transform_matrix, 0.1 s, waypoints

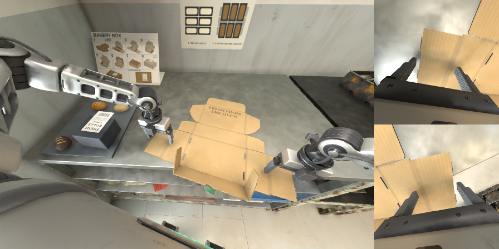R 377 -244 21, 0 4 -100, 0 -100 -4, 96. L 379 241 21, 0 -4 -100, 0 -100 4, 96. Base. Head 19 49. Camera 115 25 477, 62 21 -75, 32 -95 0
right matrix: 1.000 0.001 -0.001 0.377 0.001 -0.999 0.042 -0.244 -0.001 -0.042 -0.999 0.021; gripper: 0.096
left matrix: 1.000 -0.003 -0.003 0.379 -0.003 -0.999 -0.045 0.241 -0.003 0.045 -0.999 0.021; gripper: 0.096
base: 0.000 0.000 0.000
head: 0.331 0.851

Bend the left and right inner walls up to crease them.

right matrix: 1.000 0.001 -0.003 0.378 0.001 -0.999 0.050 -0.230 -0.003 -0.050 -0.999 0.014
left matrix: 1.000 -0.003 -0.002 0.378 -0.003 -0.999 -0.052 0.228 -0.002 0.052 -0.999 0.013
head: 0.318 0.841
